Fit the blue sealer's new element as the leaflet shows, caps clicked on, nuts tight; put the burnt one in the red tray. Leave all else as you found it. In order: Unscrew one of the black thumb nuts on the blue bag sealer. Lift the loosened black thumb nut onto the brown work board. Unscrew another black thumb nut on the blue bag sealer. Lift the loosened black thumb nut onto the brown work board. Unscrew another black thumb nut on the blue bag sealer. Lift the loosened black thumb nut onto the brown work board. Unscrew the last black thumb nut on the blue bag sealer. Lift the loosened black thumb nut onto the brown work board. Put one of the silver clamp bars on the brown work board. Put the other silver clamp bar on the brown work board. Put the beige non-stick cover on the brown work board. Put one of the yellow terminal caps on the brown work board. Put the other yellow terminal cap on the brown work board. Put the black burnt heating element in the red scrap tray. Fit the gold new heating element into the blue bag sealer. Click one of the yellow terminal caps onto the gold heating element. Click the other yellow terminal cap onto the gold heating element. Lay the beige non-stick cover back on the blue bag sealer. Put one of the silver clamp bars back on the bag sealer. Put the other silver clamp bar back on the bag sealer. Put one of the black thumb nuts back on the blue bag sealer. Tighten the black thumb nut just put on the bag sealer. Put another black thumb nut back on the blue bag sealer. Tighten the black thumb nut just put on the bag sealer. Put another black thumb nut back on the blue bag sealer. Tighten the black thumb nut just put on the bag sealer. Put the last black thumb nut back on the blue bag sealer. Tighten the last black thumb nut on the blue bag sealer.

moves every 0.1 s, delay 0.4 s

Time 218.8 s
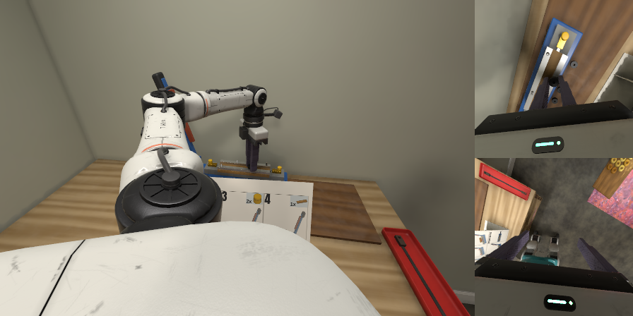C532 R594532227500600500519500402128e570499165 L513616413500600500538500408025e460543360 E580532

L501501500500558500500
L501501501500558500500e499503501
L501501501500558500500
L501501501500558500500
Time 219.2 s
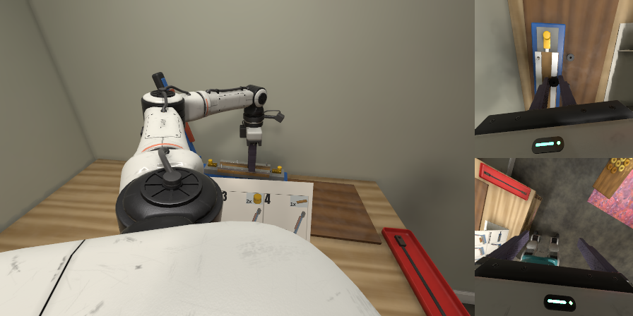C532 R594532227500600500519500402128e571499165 L513616413500600500491500400025e461543360 E580532

L501501501500558500500
L501501501500558500500
L501501501500558500500
L502501501500559500500
